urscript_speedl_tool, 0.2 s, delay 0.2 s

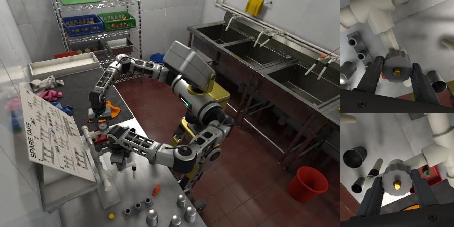R -311 870 804, 0 100 1, -96 0 -26, 43. L -173 871 571, 0 100 0, 7 0 100, 44. Base. Camera 1095, 5 68 73, 100 -7 0

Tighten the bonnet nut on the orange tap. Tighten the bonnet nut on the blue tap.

speedl(in_tool([0.000, 0.000, 0.000, 0.00, 0.00, 0.00]), a=5) # right
rq_move(125) # right
speedl(in_tool([0.000, 0.000, 0.000, 0.00, 0.00, 0.00]), a=5) # left
rq_move(126) # left
set_base([0.000, 0.000, 0.00])
